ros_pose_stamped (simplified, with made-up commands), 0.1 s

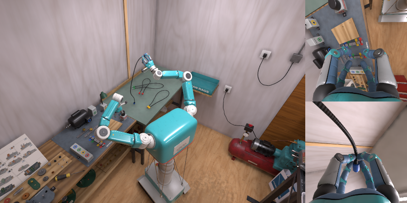R 546 -119 1511, 87 6 49, -41 -49 77, 14, tips 0 -10 122, 11 0 122, 0 18 124, -18 0 124. L 400 290 1153, 24 1 -97, -69 -70 -18, 34, tips 0 24 123, 23 0 123, 0 -24 123, -24 0 123. Base. Camera -589 773 2226, 56 -51 -65, -65 -76 4
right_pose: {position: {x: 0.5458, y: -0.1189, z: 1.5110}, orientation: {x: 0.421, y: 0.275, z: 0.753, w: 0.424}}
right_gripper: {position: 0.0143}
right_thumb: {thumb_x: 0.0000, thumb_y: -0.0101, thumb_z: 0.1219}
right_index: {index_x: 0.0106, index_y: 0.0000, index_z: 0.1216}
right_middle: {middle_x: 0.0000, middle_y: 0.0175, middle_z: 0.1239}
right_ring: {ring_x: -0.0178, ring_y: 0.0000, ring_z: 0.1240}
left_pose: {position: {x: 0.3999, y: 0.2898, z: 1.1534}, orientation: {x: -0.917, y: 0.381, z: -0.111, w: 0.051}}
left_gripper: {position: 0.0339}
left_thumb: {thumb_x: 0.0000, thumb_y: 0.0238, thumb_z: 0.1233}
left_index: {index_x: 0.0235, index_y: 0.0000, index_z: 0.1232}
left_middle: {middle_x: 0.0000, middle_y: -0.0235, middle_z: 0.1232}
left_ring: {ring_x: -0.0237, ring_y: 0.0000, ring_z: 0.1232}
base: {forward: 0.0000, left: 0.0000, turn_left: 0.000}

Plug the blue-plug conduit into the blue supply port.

right_pose: {position: {x: 0.5451, y: -0.1191, z: 1.5320}, orientation: {x: 0.421, y: 0.275, z: 0.753, w: 0.424}}
right_gripper: {position: 0.0000}
right_thumb: {thumb_x: 0.0000, thumb_y: 0.0108, thumb_z: 0.1076}
right_index: {index_x: -0.0195, index_y: 0.0000, index_z: 0.0987}
right_middle: {middle_x: 0.0000, middle_y: -0.0196, middle_z: 0.0975}
right_ring: {ring_x: 0.0193, ring_y: 0.0000, ring_z: 0.0975}
left_pose: {position: {x: 0.3997, y: 0.2896, z: 1.1535}, orientation: {x: -0.917, y: 0.381, z: -0.111, w: 0.051}}
left_thumb: {thumb_x: 0.0000, thumb_y: 0.0240, thumb_z: 0.1234}
left_index: {index_x: 0.0238, index_y: 0.0000, index_z: 0.1233}
left_middle: {middle_x: 0.0000, middle_y: -0.0233, middle_z: 0.1234}
left_ring: {ring_x: -0.0239, ring_y: 0.0000, ring_z: 0.1233}
base: {forward: -0.0002, left: 0.0000, turn_left: 0.000}
